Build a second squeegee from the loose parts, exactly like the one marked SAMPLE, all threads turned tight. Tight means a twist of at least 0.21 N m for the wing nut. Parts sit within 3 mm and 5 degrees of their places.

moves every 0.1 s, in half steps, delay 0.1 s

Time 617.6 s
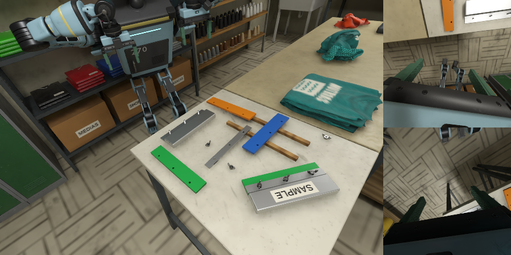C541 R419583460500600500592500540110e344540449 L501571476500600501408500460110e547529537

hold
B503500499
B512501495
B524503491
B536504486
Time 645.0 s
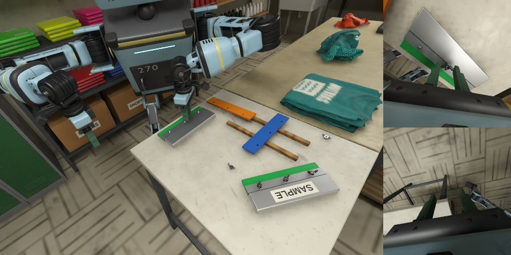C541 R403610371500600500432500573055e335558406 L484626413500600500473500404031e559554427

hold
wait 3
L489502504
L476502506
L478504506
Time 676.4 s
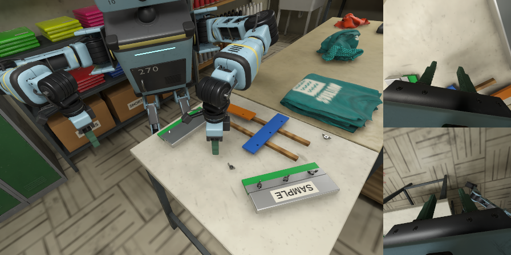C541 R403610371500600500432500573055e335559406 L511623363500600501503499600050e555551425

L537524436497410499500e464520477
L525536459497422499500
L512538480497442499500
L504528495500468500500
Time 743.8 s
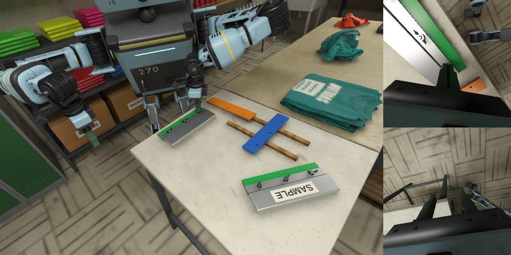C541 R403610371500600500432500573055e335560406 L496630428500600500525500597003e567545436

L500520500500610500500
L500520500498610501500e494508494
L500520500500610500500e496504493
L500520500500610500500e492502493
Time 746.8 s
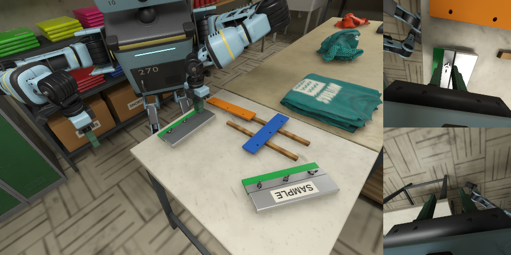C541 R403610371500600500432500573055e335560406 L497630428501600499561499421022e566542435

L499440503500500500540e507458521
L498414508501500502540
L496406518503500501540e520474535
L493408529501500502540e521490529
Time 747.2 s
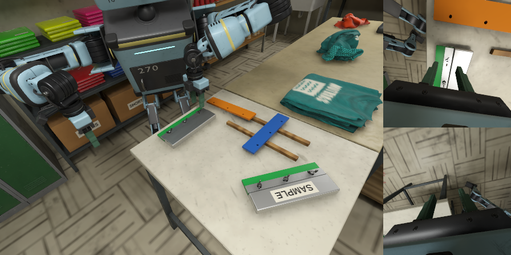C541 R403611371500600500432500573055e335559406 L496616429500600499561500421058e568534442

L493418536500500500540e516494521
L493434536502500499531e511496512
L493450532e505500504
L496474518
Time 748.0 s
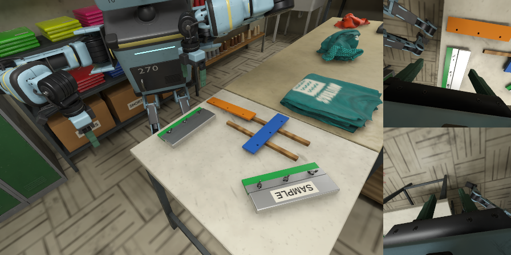C541 R403610371500600500432500573055e335559406 L495598438500600500561500421110e571533445

hold
hold
hold
hold
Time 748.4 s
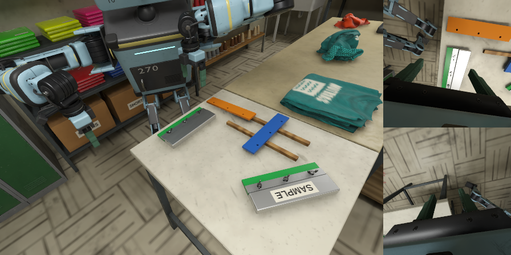C541 R403610371500600500432500573055e335559406 L495598438500600500561500421110e571533445

hold
hold
hold
hold
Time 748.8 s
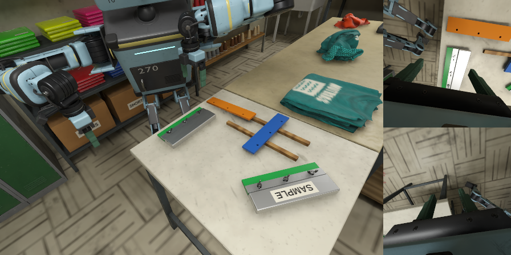C541 R403610371500600500432500573055e335559406 L495598438500600500561500421110e571533445

done
